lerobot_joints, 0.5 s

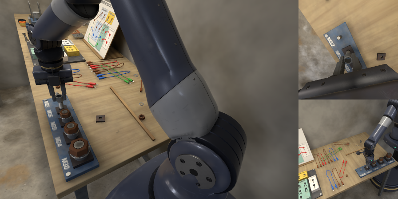R joints -13 49 74 0 56 29, 570 117 83, 1 0 -100, -28 -96 0, 23. Torso joints 550. Base. Camera 14 225 483, 55 -59 -59, -65 -75 15
{"j1.pos": -12.8, "j2.pos": 48.9, "j3.pos": 74.3, "j4.pos": -0.1, "j5.pos": 56.1, "j6.pos": 29.1, "grip.pos": 21, "t1.pos": 549.6, "forward.pos": 0.0, "left.pos": 0.0, "turn_left.pos": 0.0}

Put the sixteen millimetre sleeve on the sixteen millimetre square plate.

{"j1.pos": -12.6, "j2.pos": 49.2, "j3.pos": 74.5, "j4.pos": 0.0, "j5.pos": 55.6, "j6.pos": 28.9, "grip.pos": 0, "t1.pos": 549.6, "forward.pos": 0.0, "left.pos": 0.0, "turn_left.pos": 0.0}
